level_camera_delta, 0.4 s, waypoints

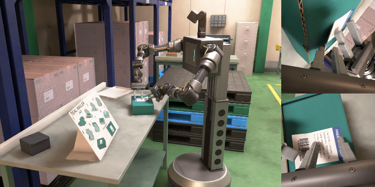R -24 648 1969, 2 82 -57, -100 -1 -5, 44. L 52 641 1976, -72 44 54, -54 -84 -3, 16. Base. Camera 1589, 0 30 95, 100 1 0

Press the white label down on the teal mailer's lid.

R500502500500499499501 L509495501500500500500 B500500499
